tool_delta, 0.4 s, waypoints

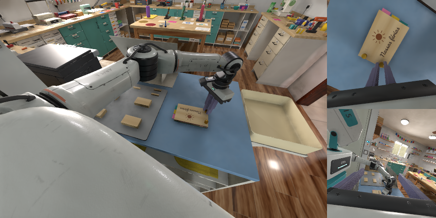R 386 30 92, -82 7 57, 55 -16 82, 128. L 233 447 370, 0 100 0, -35 0 94, 17. Base. Head 34 50. Camera 480, 0 76 65, 100 0 0

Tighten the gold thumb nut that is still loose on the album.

R500500500 L500500500500500498515 B500500500 E500500
